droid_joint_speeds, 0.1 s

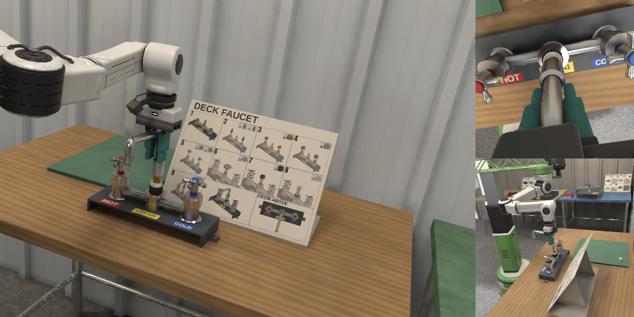R joints 133 82 -92 124 82 -93 7, 413 -444 184, -1 1 -100, -28 -96 0, 22. Torso joints 502. Base. Camera -639 -658 606, 94 2 -35, 7 -99 14

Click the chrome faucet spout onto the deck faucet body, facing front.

[0.02, -0.04, -0.06, 0.02, -0.06, 0.02, 0.01, 1.00, 0.000, 0.000, 0.000, 0.00]
